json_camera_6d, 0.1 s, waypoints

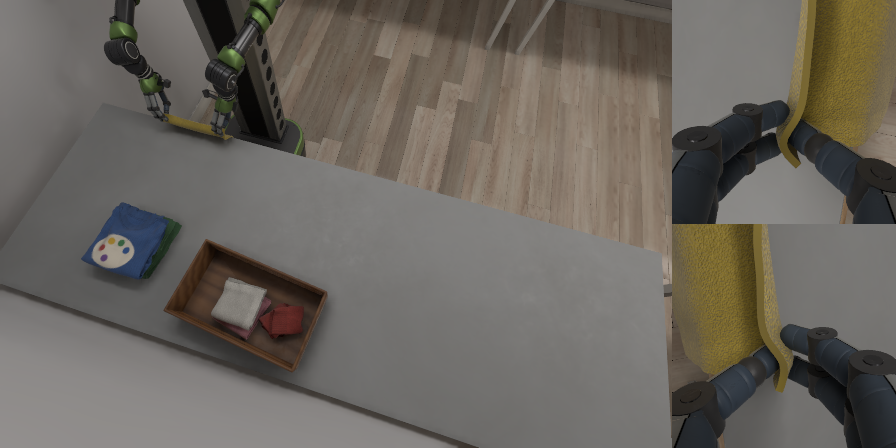R -656 -411 1193, 9 83 54, -23 55 -80, 0, tips 0 -7 147, 12 6 148, -12 5 148. L -435 -349 1171, -41 70 59, 23 -55 81, 0, tips 0 9 146, 12 -5 148, -12 -7 146. Base. Camera 1835, 1 -34 -94
{"right": {"position": [-0.656, -0.411, 1.193], "rotation": [0.969, 0.050, -0.243, -0.230, 0.549, -0.804], "gripper": 0.000, "thumb": [0.000, -0.007, 0.147], "index": [0.012, 0.006, 0.148], "middle": [-0.012, 0.005, 0.148]}, "left": {"position": [-0.435, -0.349, 1.171], "rotation": [-0.884, -0.463, -0.062, 0.228, -0.545, 0.807], "gripper": 0.000, "thumb": [0.000, 0.009, 0.146], "index": [0.012, -0.005, 0.148], "middle": [-0.012, -0.007, 0.146]}, "base": [0.000, 0.000, 0.000]}

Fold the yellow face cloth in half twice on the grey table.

{"right": {"position": [-0.662, -0.389, 1.191], "rotation": [0.966, 0.056, -0.251, -0.236, 0.579, -0.780], "gripper": 0.000, "thumb": [0.000, 0.008, 0.139], "index": [0.012, -0.006, 0.143], "middle": [-0.012, -0.006, 0.142]}, "left": {"position": [-0.441, -0.327, 1.169], "rotation": [-0.884, -0.462, -0.067, 0.229, -0.554, 0.801], "gripper": 0.000, "thumb": [0.000, -0.005, 0.140], "index": [0.012, 0.007, 0.142], "middle": [-0.012, 0.001, 0.143]}, "base": [0.000, 0.000, 0.000]}
